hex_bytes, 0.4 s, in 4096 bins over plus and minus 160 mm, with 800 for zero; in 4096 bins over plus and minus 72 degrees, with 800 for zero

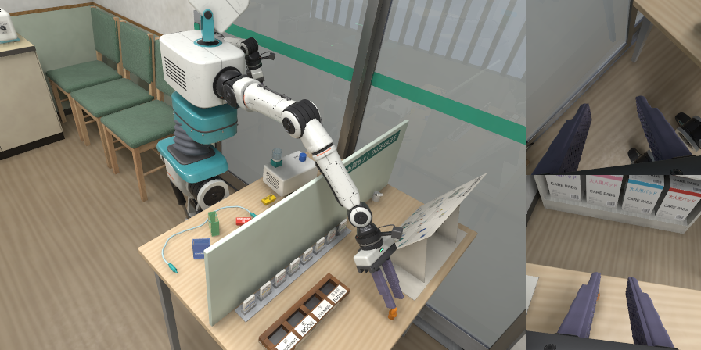R 406 861 569, 44 76 -48, -71 -4 -70, 34. L 47 759 1541, 30 95 4, 13 0 -99, 59. Base. Camera 972, 3 62 79, 100 -5 0

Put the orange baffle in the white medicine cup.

6FF72782A84D7807ECBC68008008008008008008A4800800800
